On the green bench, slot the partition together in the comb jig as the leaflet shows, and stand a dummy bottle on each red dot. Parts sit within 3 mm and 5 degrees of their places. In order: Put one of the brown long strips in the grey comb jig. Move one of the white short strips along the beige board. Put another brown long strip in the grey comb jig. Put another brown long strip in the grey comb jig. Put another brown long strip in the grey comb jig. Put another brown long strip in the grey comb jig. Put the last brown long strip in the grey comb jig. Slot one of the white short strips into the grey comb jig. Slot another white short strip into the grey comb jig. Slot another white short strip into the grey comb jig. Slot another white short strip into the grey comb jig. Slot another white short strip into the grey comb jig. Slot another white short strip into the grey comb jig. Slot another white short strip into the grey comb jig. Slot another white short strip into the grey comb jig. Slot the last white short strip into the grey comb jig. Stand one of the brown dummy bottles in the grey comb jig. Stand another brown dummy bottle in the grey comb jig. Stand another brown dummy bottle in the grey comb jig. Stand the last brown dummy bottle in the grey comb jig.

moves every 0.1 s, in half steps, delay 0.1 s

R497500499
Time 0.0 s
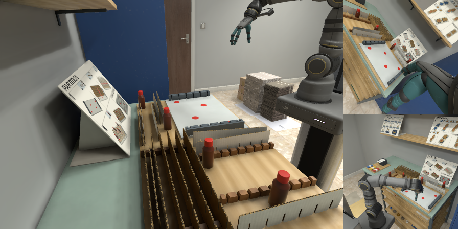C526 R587527501500600500410500457081t513490603i518589604m503590605e664485460

R497494499
R498482501e500482500
R498468501e500466500
R498464501e500458500
R499474498e500470500
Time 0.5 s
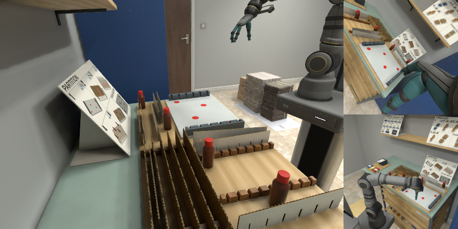C526 R587524502500600500410500457081t513490603i518589604m503590605e664482460

hold
hold
hold
hold
B505504497
B513511492
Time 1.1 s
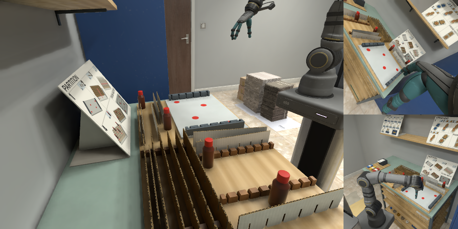C526 R587521501500600500410500457081t513490603i518589604m503590605e664478460

R496500495 B523518486
B532525480
B540531475
B545536472
B550539469
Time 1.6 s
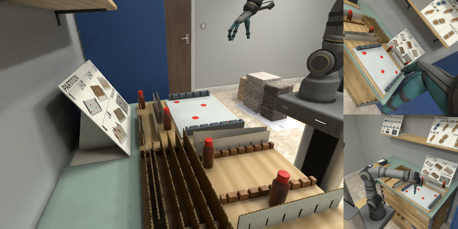C526 R580521490500600500407500463081t513490603i518589604m503590605e656478446

B552540467
B553540467
B551539469
B547537471
B541533474
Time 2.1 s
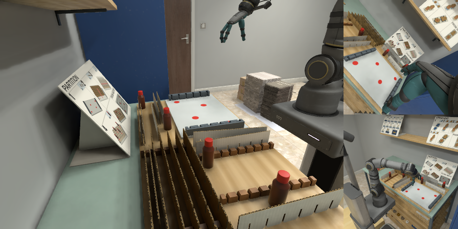C526 R567521471500600500403500475081t513490603i518589604m503590605e637478419

B534527478
B526520484
B516513490
B507506495
hold
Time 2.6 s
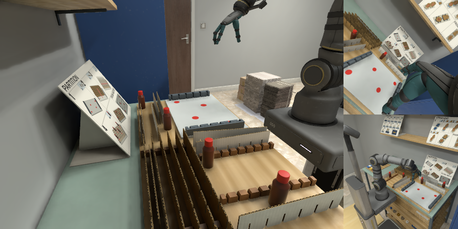C526 R559521461500600500402500481081t513490603i518589604m503590605e624478403

hold
hold
hold
R486508485t500502501i500498501m500497500
R474516468t500508501i500492501m500492500
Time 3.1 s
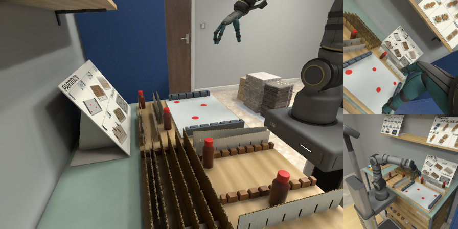C526 R559521462500600500402500481081t513490603i518589604m503590605e624478403

R454528440501500497500t500511501i500489501m500488500
R441536422500498496500t500512500i500488500m500488500
R432542408500498496500t500511500i500489500m500488500
R430544405501498497500t500512500i500489500m500488500
R429546403501498497500t500514500i500489500m500488500
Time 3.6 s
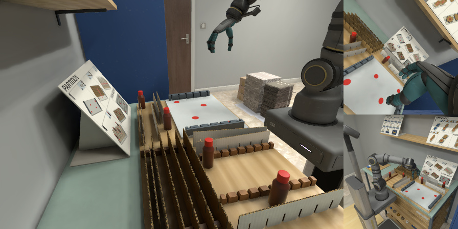C526 R548528447502600500402502480055t513505604i518572606m503573605e625479399

R427544404501498497500t500513500i500489500m500488500
R427544404500498496500t500511500i500488500m500488500
R427544404t500510500i500488500m500488500
R427546404501500497500t500508500i500494500m500495500
R427546404501498497500t500504500i500495500m500496500
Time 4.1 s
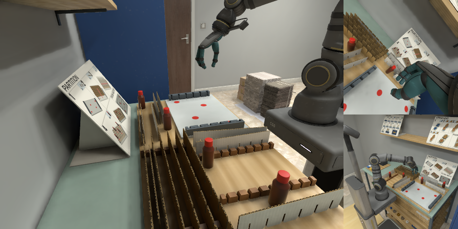C526 R532538425506600501402506479019t513523605i518554606m503554606e624479398

R427546404501498497500t500499500m500499500
R426544405501498497500t501505498i500494498m500496499
R426544405501498497500t500502500i500500499m500499500
R426544405i500501500
R427546404499500498500
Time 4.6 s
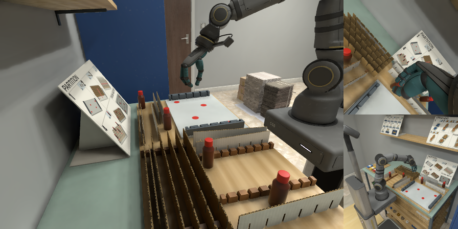C526 R516549403509600502403509478011t513527604i518550605m503551605e614479408

R427546404501500497500
R426546405501498497500
R426548405501498497500
R427548407501500497500e402556480
R428548406501500497500
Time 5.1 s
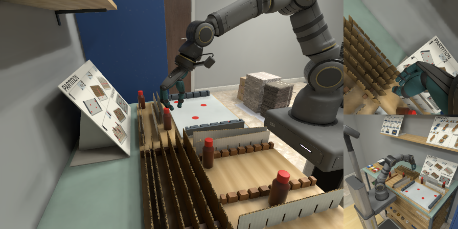C526 R500559381512599503404512476012t513527605i518552605m503552605e593487413

R427548407501500497500
R427548407501498497500
R427546408
R433546415502498499500
R451546439502500499500
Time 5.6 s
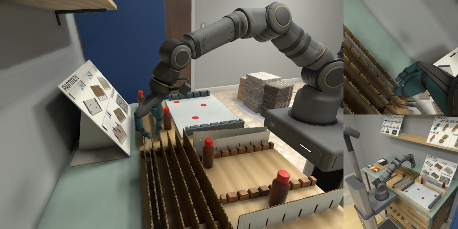C526 R483569360515599503404515475012t513527605i518552605m503552605e572504402

R472542465
R488528488
R495512498
hold
hold
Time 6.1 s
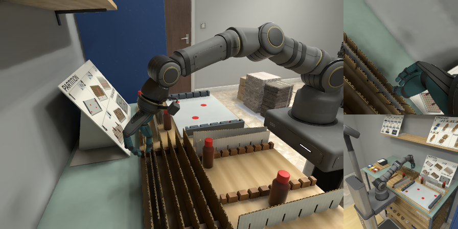C526 R478576353515599504404516475012t513527605i518552605m503552605e566517394

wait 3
R499498503
hold
R499498503
hold
hold
Rt500503500i500497500m500497500
hold
Ri500498500
hold
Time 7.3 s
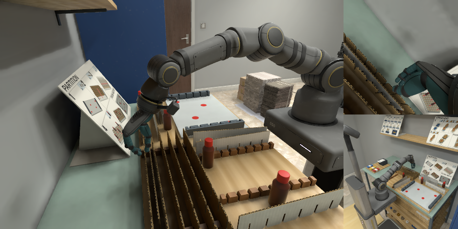C526 R478576353515599504404516475007t513529605i518549605m503549606e566517394

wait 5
R499510503
R498522505
R498526505
R499522503
R500514500
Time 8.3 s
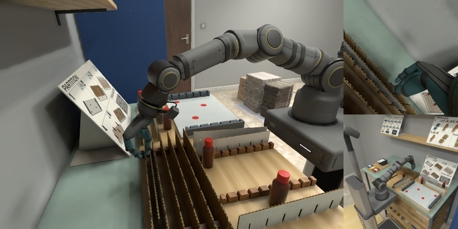C526 R478579354515599504404516475007t513530605i518549605m503549605e565518394

R500510500
R496504502
R494502501
R496502500
R500506500
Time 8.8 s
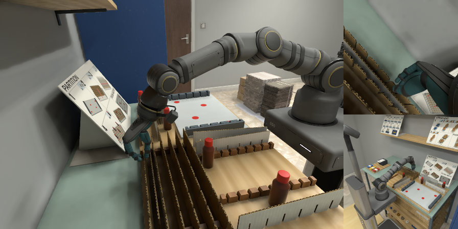C526 R477581354515599504404516476007t513530605i518549605m503549605e565519394

R503508501
R502510504t500500499
R502510504
R501510502
hold
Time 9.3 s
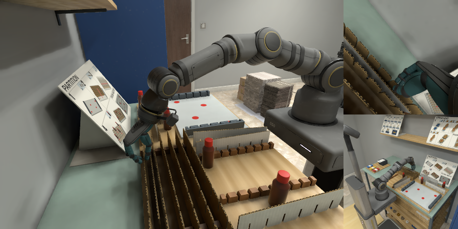C526 R477583354515599504404516475007t513530604i518549605m503549605e565520394

Rt500500501
hold
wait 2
Rt501505499i500495499m500495498
hold
Rt501506499
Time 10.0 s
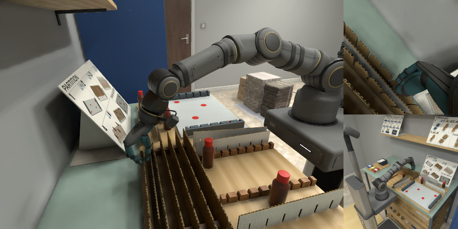C526 R477584353515599504404516475003t513531605i518547605m503546605e565520394

Rt501509498
Rt501512497i500498499
Rt501514496i500497499
Rt501515495i499495499m500499500
Rt501516493i499494498m500498500
Rt501516492i499492497m501497499
Rt501517491i499491496m501496499
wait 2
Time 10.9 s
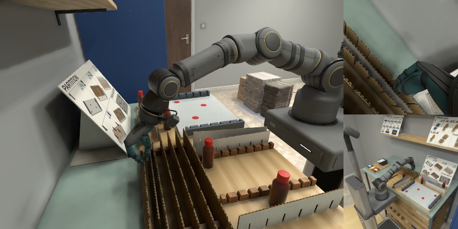C526 R478584354515599504404516475000t513533604i517544605m504544604e565520394

hold
R497490504497500499500
R497484504492500497500
R497476504490500498500
R497472504490500498500
R497468504t498503500i502499499m499500498
R495468503497502499500i503498499m498500498
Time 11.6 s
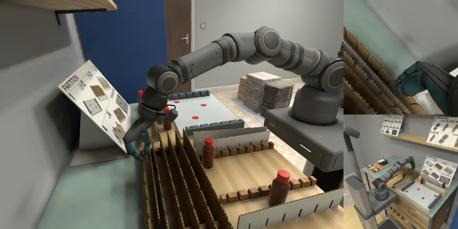C526 R478582353516599500405516475000t513534604i516544605m504544605e565519396

R490462498500506500500t499505500i503497498m498499497
R486454498500508500500t500507499i501495498m499498498
R490434507t500510498i499494498m500497499
R500418522t501511496i497494498m502496500
R512420552499500503500
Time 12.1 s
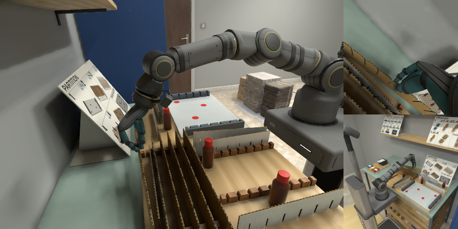C526 R475573353517599498404516478000t512533605i520544604m502545603e565520393

R519434582
R526460605498498505500t500503498i498499500m501498500
R529480617t501504496m500497499e544434588
R532494622500498504500t502506495i499498499m500496498e546446587
R530498623499500503500t502508494i500496498m500495497
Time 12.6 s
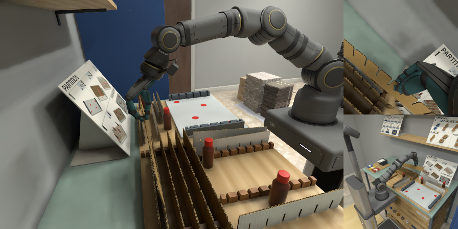C526 R479559371513599497403512477000t511532604i517545605m504545605e572505407

R530500623499500503500t502510496i501494498
R530498623497500504500t503512497i501493497
R530498623500498504500
R530498623500498504500
R529500621500498504500i499499500m500501501
